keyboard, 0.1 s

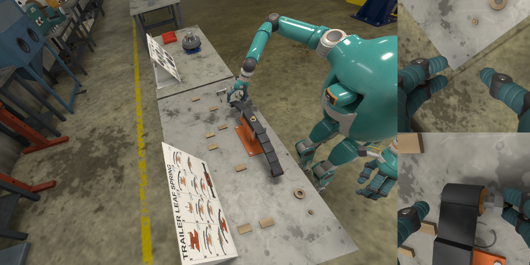R 101 782 870, -35 93 -9, 90 36 26, 79, tips 0 -47 146, 12 49 146, -12 49 146. L 411 609 218, -24 95 -19, 44 29 85, 35, tips 0 27 146, 12 -25 147, -12 -25 147. Base. Camera 864, -13 77 63, 99 17 0

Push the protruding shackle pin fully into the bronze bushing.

R> a4 f1 s1 x18 index 0 -1 0 middle 0 -1 0
